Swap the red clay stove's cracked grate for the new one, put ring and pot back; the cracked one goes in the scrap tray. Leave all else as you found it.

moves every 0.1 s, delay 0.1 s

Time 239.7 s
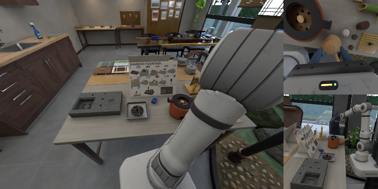C544 R600614336496600508593500537055e535516281

R524527464504481502497
R519522470503485501500
R514516479501489501500
R507508490
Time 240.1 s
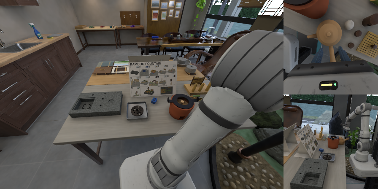C544 R607623325492599512584500554052e540517281

hold
hold
hold
hold
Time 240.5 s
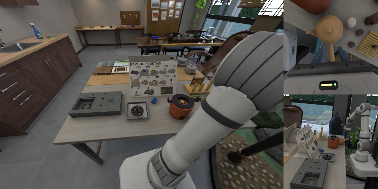C544 R608624323492599511582501557052e542517281

R500509499500500500496
R500519499500500500494
R500530499
R499535500
R499535500
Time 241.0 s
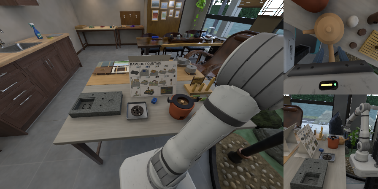C544 R608631323492599511582501557046e545518283

R499531500
R500523500
R500515500
R500507500
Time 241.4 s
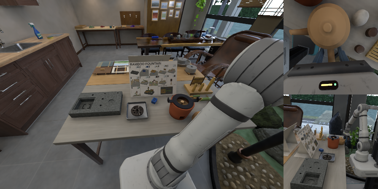C544 R608643323492599511582501557046e553521286

hold
hold
R500500500500500500460
R500500500500500500460
R500500500500500500460
